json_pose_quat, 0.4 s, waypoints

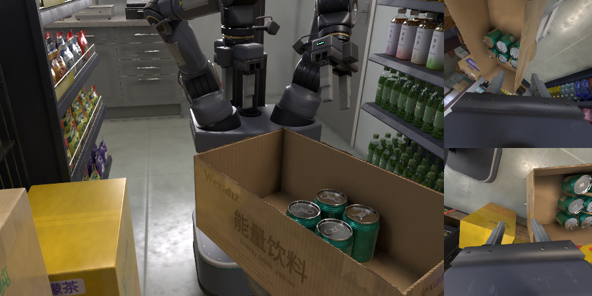R 550 -173 551, 0 0 -100, 89 46 0, 58. L 618 24 559, 57 -13 -81, -42 80 -42, 58. Camera 1324 -333 793, -90 15 -41, 16 99 0
{"right": {"position": [0.550, -0.173, 0.551], "rotation": [0.001, 0.520, 0.854, 0.000], "gripper": 0.058}, "left": {"position": [0.618, 0.024, 0.559], "rotation": [0.264, -0.273, 0.912, -0.153], "gripper": 0.058}}

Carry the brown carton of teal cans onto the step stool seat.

{"done": true}
